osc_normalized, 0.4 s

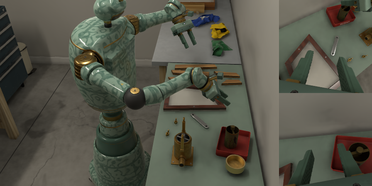R 671 -56 224, 68 30 -67, 38 -92 -2, 44. L 433 162 366, 56 -33 -76, -51 -86 0, 44. Base. Camera 807 -1224 1104, -36 72 -59, 91 40 -7

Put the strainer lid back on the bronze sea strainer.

[0.000, 0.000, 0.000, 0.000, 0.000, 0.000, 0.21, 0.000, 0.000, 0.000, 0.000, 0.000, 0.000, 0.20, 0.049, -0.608, 0.136]
